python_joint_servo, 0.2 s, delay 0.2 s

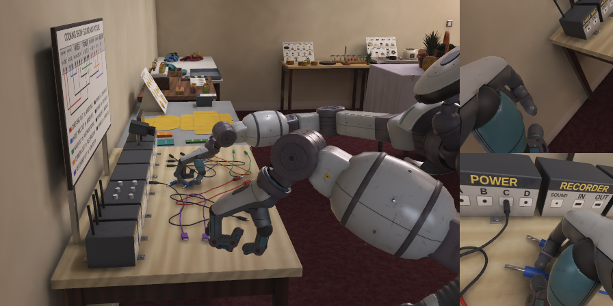R joints 107 69 -75 80 -109 47 -129, 884 -569 5, 16 30 -94, 88 -47 0, 0, tips 24 43 132, 27 71 135, 9 54 85. L joints 120 66 -63 99 84 -75 11, 784 381 232, 0 0 -100, -93 37 0, 6, tips 24 -39 133, 26 -77 135, 9 -54 93. Torso joints 288. Base. Camera 871 1211 702, -8 -95 -30, -100 9 0
right.servo_j([1.873, 1.198, -1.314, 1.397, -1.909, 0.812, -2.245])
right.gripper.move(0.000)
right.move_thumb(0.024, 0.043, 0.132)
right.move_index(0.027, 0.071, 0.135)
right.move_middle(0.009, 0.054, 0.085)
left.servo_j([2.098, 1.155, -1.104, 1.735, 1.473, -1.316, 0.187])
left.gripper.move(0.006)
left.move_thumb(0.024, -0.039, 0.133)
left.move_index(0.026, -0.077, 0.135)
left.move_middle(0.009, -0.054, 0.093)
torso.move(0.288)
base.move(0.000, 0.000, 0.000)

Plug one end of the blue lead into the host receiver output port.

right.servo_j([1.909, 1.204, -1.289, 1.407, -1.895, 0.872, -2.261])
right.move_thumb(0.025, 0.052, 0.129)
right.move_index(0.029, 0.063, 0.131)
right.move_middle(0.009, 0.055, 0.080)
